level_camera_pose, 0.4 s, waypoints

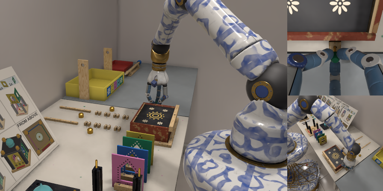R 76 431 1034, 0 100 1, -72 -1 69, 9, tips 0 -12 146, 10 6 146, -13 7 146. Base. Camera 1273, 2 36 93, 100 -4 0
R519608509500600501428499569009t500500500i500500500m500500500 B500500500

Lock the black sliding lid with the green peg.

R521590502500600501428499569000t500514492i481489487m519490488
